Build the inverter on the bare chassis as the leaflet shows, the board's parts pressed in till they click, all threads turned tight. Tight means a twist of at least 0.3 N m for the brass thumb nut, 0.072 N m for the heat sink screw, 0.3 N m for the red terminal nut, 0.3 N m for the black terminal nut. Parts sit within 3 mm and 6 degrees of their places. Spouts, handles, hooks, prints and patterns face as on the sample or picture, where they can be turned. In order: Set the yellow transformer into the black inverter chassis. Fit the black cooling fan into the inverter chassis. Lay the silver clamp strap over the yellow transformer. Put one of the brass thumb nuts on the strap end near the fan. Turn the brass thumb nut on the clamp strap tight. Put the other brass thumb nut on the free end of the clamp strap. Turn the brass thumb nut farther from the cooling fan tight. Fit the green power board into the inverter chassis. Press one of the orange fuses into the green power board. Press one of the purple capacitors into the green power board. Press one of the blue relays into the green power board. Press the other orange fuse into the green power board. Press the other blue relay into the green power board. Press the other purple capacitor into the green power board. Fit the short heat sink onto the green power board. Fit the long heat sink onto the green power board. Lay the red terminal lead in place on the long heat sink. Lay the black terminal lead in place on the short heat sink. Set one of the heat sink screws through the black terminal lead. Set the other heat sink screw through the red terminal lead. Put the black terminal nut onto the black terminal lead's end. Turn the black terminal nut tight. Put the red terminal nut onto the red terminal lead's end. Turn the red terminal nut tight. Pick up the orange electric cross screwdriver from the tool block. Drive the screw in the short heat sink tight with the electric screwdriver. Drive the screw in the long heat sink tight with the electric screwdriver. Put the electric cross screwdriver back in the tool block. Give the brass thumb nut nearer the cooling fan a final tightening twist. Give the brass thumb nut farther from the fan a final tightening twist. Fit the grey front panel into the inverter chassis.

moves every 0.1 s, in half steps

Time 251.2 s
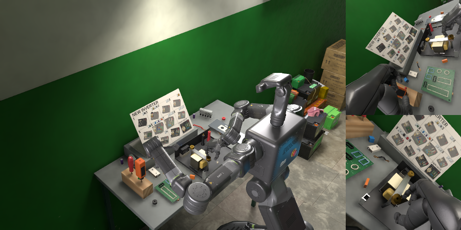C535 R554811597501600501423499563023t517521623i514575626m507543574r490540566l479539559e604768653 L480772542500600500507500400020t517478607i517428608m506457574r490460566l479461559e523737457

hold
Rt499501500
hold
Rt499501501
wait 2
R500498500t500498500i499502500
R498498497
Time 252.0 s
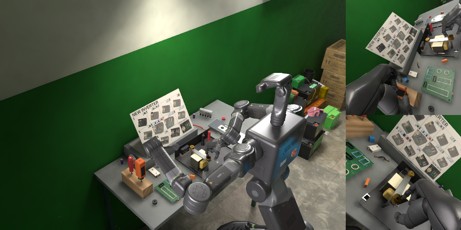C535 R554811597501600501423500563023t515522625i513575627m507543574r490540566l479539560e604768653 L480772542500600500507500400020t517478607i517428608m506457574r490460566l479461559e523737457

R497496495498500501500
hold
R500498500
hold
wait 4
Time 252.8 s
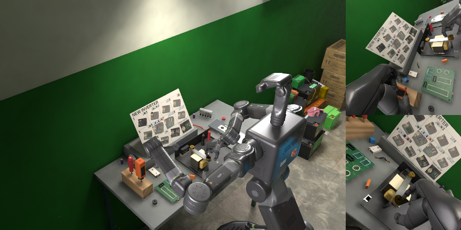C535 R553811596500600501423500563025t515520624i513576627m507544574r490540566l479539560e603769653 L480772542500600500507500400020t517478607i517428608m506457574r490460566l479461559e523737457

R501488502e494486502
R502478503e491474504
R503472501e489470505
R503474501e488468503
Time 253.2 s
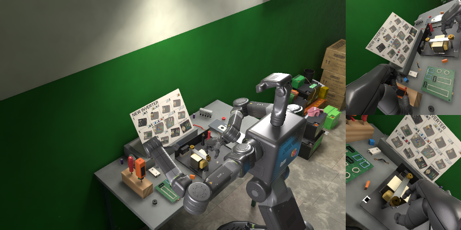C535 R553807596500600501423500563025t515520624i513576627m507544574r490540566l479539560e602764653 L480772542500600500507500400020t517478607i517428608m506457574r490460566l479461559e523737457

R501474502497500499500e491468504
R501476502e492472503
R501484502
hold
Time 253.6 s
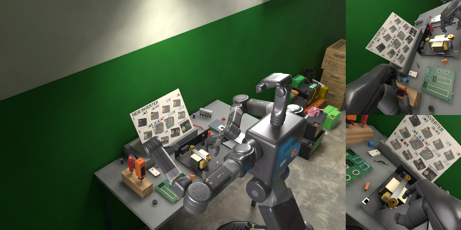C535 R553803596500600499423501563025t515520624i513576627m507544574r490540566l479539560e601759654 L480772542500600500507500400020t517478607i517428608m506457574r490460566l479461559e523737457

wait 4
R501498502
hold
hold
R493498497t500502500i499499500e490488492
R487498494501500502500e484480489
R484498494e482478487
